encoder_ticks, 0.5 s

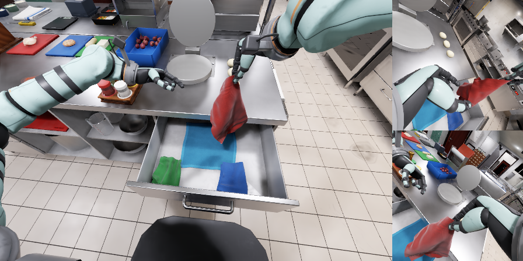R joints 148 61 -121 121 96 -42 96, 478 -51 1102, 3 21 -98, 97 24 8, 0, tips 12 32 106, 14 43 105, 5 38 53. L joints 62 66 -46 98 149 -57 62, 504 106 1041, -47 -86 -17, -82 36 45, 25, tips 13 -13 104, 12 -65 106, 6 -37 63. Torso joints 215. Base. Head 6 46. Camera 155 9 1326, 57 7 -82, 10 -100 -2
3732,2741,675,3425,3137,1565,3139,0,12,32,106,14,43,105,5,38,53,2750,2800,1520,3163,3739,1395,2755,25,13,-13,104,12,-65,106,6,-37,63,215,0,0,2048,2112,2569

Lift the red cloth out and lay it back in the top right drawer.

3732,2741,675,3425,3137,1565,3139,0,14,47,101,16,31,101,5,38,53,2750,2800,1520,3163,3739,1395,2754,25,13,-13,104,13,-65,106,6,-37,63,215,0,0,2048,2113,2569
